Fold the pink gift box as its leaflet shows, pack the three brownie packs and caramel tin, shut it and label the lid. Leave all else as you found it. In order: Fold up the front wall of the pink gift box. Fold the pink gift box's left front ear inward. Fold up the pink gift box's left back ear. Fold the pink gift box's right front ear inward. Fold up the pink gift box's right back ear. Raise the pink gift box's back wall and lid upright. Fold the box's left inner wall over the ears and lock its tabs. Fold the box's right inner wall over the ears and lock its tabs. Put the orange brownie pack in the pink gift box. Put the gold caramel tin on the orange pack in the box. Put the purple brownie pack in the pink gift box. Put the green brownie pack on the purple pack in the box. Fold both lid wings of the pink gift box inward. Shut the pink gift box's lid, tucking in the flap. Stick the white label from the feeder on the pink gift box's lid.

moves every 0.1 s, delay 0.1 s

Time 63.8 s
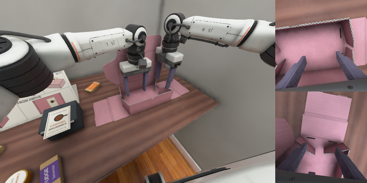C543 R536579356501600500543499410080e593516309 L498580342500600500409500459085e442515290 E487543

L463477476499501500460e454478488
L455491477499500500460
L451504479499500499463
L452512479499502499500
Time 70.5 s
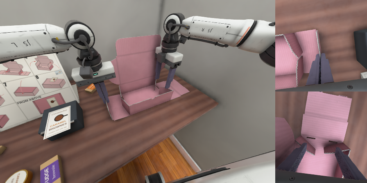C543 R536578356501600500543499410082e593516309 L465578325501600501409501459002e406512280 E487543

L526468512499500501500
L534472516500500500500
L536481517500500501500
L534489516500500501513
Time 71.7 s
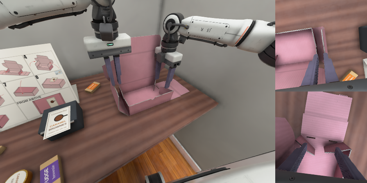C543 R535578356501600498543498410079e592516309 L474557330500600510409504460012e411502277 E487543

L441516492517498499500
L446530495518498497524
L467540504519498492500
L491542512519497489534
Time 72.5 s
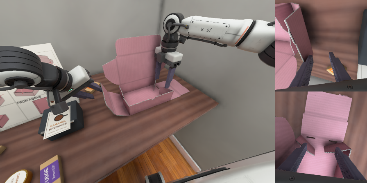C543 R535579356501600498543498410079e592516309 L457578335519576562420549465046e379523259 E487543

L535510517508498491500
L527507513503499498500
L524506512
L523505512
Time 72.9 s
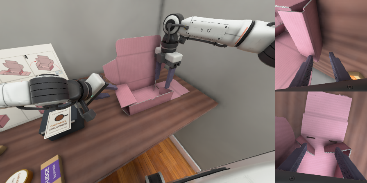C543 R535579356501600499543498410079e592517309 L471579342524566571428561468046e386528268 E487543

L522504511498500503500
L520503510500499505496
L512505508501497510500
L504509506502495515500e533488522
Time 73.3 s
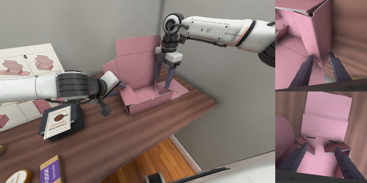C543 R535579356501600499543498410079e592516309 L480580345520567571425557467045e396526277 E487543

L503509505502495516497
L502509504501497515500
L502508505500498514500
L502508505500497515500
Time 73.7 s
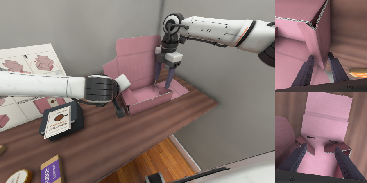C543 R535579356501600499543499410080e592516309 L480582346500567574416540463041e410521284 E487543

L501510505501497519497
L500512504501498523492
L499514504500498524500
L497517504498499522490
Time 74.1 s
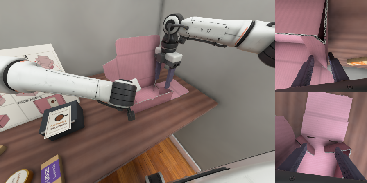C543 R535579356501600499543499410080e592517310 L481582347478560577410518461040e427518290 E487543

L493519503495500516490
L490520501493500510490
L487520500
L484520499
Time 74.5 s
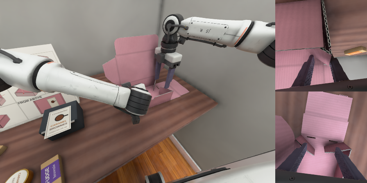C543 R535579356500600499543499410080e592517310 L481581347470554579408507461039e432517290 E487543

hold
hold
hold
hold
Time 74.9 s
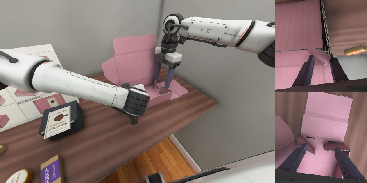C543 R535579356500600499543499410080e592517310 L480581347471554579408506462039e430517290 E487543

hold
hold
hold
hold
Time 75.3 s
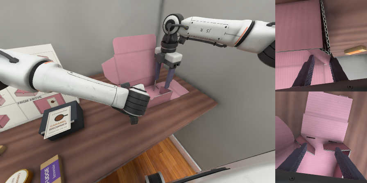C543 R535579356500600499543499410080e592517310 L480581347471554579408506462038e431517290 E487543

hold
hold
hold
L494511501494497501510
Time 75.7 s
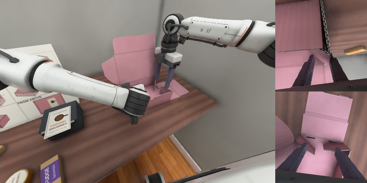C543 R535579356500600499543499410080e592517310 L480581347471554579408506462038e431517290 E487543

L501504502496497498504
L503499503497498496500
L504496503498499497500
R501512500498499499503 L501497503499499499500
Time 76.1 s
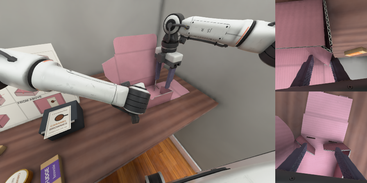C543 R535579356501600499543499410079e593516309 L481581347472556578409510460044e430516289 E487543

L502501503499499500496
L502505503499500501500
L502510503499500502493
L502513502498500503500
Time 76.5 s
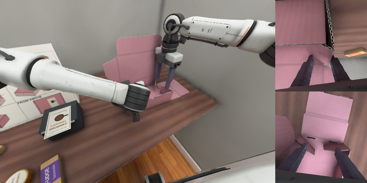C543 R535579356501600499543499410081e593516309 L481581347472556578409510460042e431517290 E487543

L500516502496500504500
L500517502496499504500
L500517502496499503500
hold
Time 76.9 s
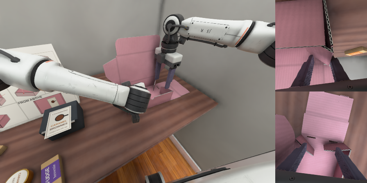C543 R535579356501600499543499410081e592517310 L481581348471555578408508461041e431517290 E487543

hold
hold
hold
hold
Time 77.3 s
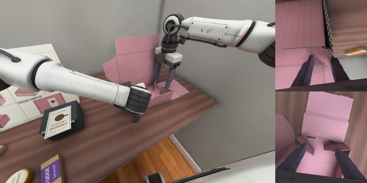C543 R535579356501600499543499410081e592517310 L481581348471555578408507461041e432517290 E487543

hold
L501515502496499500510
L502510502495499498505
L503504502495499494500
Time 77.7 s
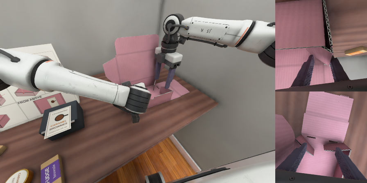C543 R535579356501600499543499410081e592517309 L481581348472556578408508461041e431517290 E487543

L503499501497500489500
L502495500499500485500
L501494500501501483500
R501512499497500499500 L501495500502501485500
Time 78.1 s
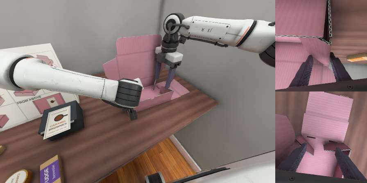C543 R535579356501600499544499410082e593516309 L481580347484562577412526461046e421518287 E487543

L502497500502501490500
hold
hold
hold
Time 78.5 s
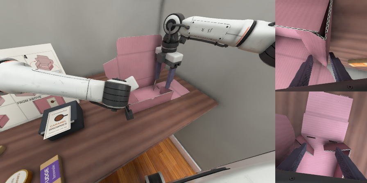C543 R535579356501600499543499410082e593516309 L481579347490561578414534462046e416519286 E487543

L504500502499500502500
L505500503499500505500
L507499503499500505500
L507499503499500506496
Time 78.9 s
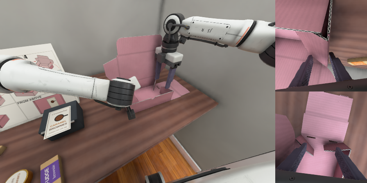C543 R535579356501600499543499410082e593516309 L482580347485562577413528460047e420518288 E487543

L507501504497501510500
L506503504496501514504
L506504503495501516500
L505504502495502517500
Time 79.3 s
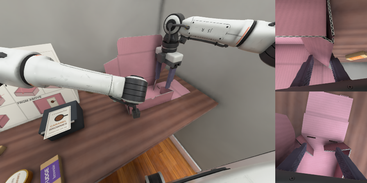C543 R536579356501600499543499410082e593516309 L483581348472562574409508459044e431516289 E487543

L503507502493501518500
L501509502492499518500
L499513503494499514500
L498518503496499509500
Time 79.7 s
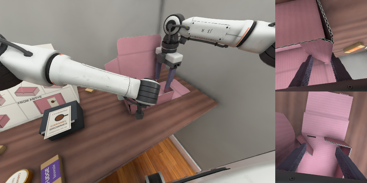C543 R536579357501600500542500409083e593517309 L483581348463557573408491461047e439515290 E487543

L498519503
R499511498495498499497
R499511497495498499497
hold
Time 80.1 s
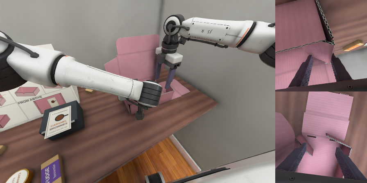C543 R536579357500600501542500409083e593517309 L483581348462556573409488461047e440515291 E487543

hold
R499511497
hold
hold
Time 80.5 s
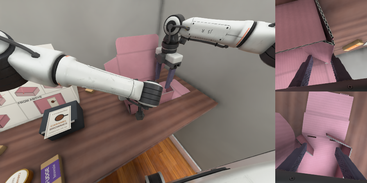C543 R536579357500600501542501409081e593517309 L483581348461556573409488461047e440515291 E487543

hold
hold
hold
hold
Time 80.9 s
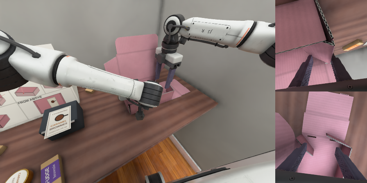C543 R536579357500600501542501409081e593517309 L483581348461556573409487461047e441515291 E487543

hold
R503506500491499497497
R508502502488499495500
R510503505490500496493
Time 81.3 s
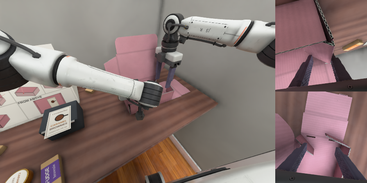C543 R537578357503600494543493410080e590517311 L483581348461556573409487461047e441515291 E487543

R512506507494500498488
R512507508
R511507508
R508509507504501501500
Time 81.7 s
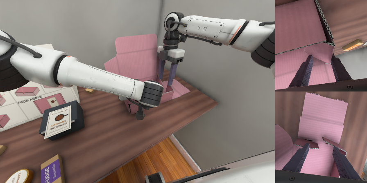C543 R541578359504599490543489411067e589517311 L483581348460556573409487461047e441515291 E487543

R503510505509501503500
R501509504507500502500
R500507503501500501497
hold
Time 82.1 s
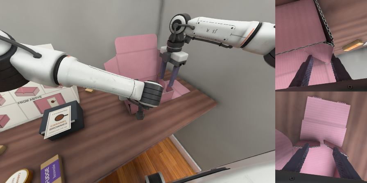C543 R542579359500600500543500410068e596518308 L483581348461556573409487461047e441515291 E487543

hold
hold
R500506503499500499500
hold
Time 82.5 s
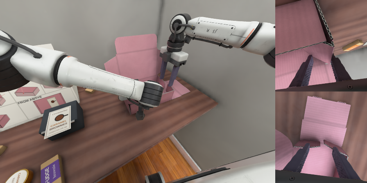C543 R542579359500600499543499410065e595518308 L483581348461556573409487461046e441515291 E487543

hold
L499512503497499500510
R500505503500500500503 L499507503498499497500
R500505504 L500502503500500491500
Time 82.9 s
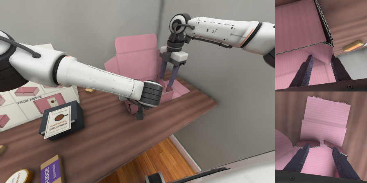C543 R542579359500600500543500410064e596517308 L483581348462557573409490461045e440515290 E487543

R500505503500500500506 L500499502502500486500
R500505503 L500497501503500484503
R500505503501500501500 L499497500504499484500
R500506502 L499499500502499490500
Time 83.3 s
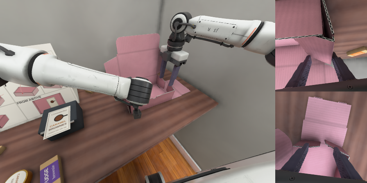C543 R542578359499600501543502410070e596517307 L483580348476560576409513461046e429515289 E487543

hold
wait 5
L501501500
hold
hold
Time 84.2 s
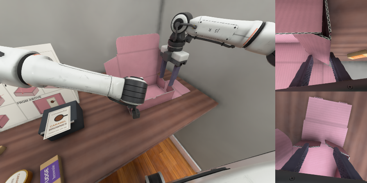C543 R542578359499600502543502410070e597517307 L483580348477561576409515460046e428515289 E487543

L504501501
L506502502499500502496
L504504502498500507500
L501506501497500511495
L500509502497501511500
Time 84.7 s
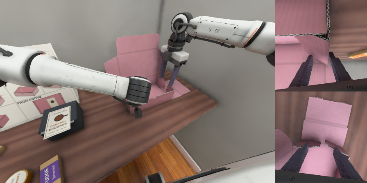C543 R542578359499600502543502410070e597517307 L484580348472560575409508460046e434515290 E487543

L501510502499501508495
L499511502500500505500
L499512502500500503500
L499509502
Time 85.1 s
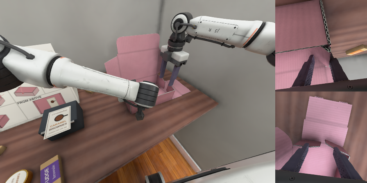C543 R542578360499600502543502410070e597517307 L484584349466558574408497460038e438517290 E487543

hold
hold
L498504501501500499490
L495506500501500498490
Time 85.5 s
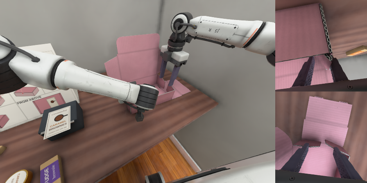C543 R542578359499600502543502410070e597517307 L484585349466557574408497460038e438517290 E487543

L493505499501500498490
L492502498
L491501498500499500490
L491501498500499500490
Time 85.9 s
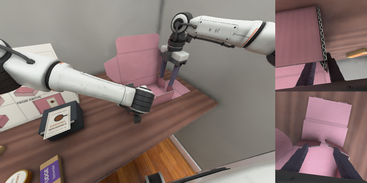C543 R542578359499600502543502410071e596517307 L481586348468557575408500461023e435517290 E487543

L493501499500499500490
L495501500499499501490
L497501501499499501493
R501506501499500499500
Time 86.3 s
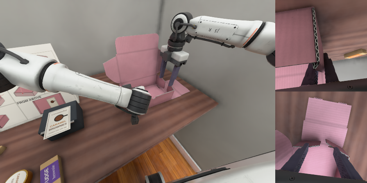C543 R542578359499600502543502410071e597517307 L480586347468558575408500460012e433517290 E487543

hold
hold
hold
hold
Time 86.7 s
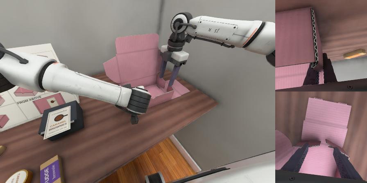C543 R542578359499600502543502410071e597517307 L480586347468558575408500460010e433517290 E487543

hold
hold
hold
hold
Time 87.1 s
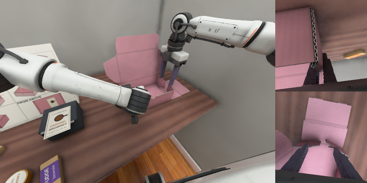C543 R542578359499600502543502410071e597517307 L479586347468558575408500460009e433517290 E487543

hold
hold
L500500501500500500496
L500500501500500500508
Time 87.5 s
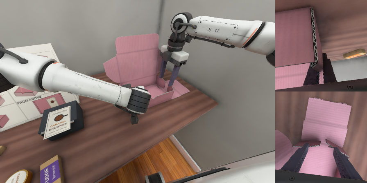C543 R542578359499600502543502410070e597517307 L479586347468558575408500460009e433517290 E487543

R500506501499500500497 L500503501
R500507501 L500510501
R500507500498500499496 L500516501
R501508500 L500523500
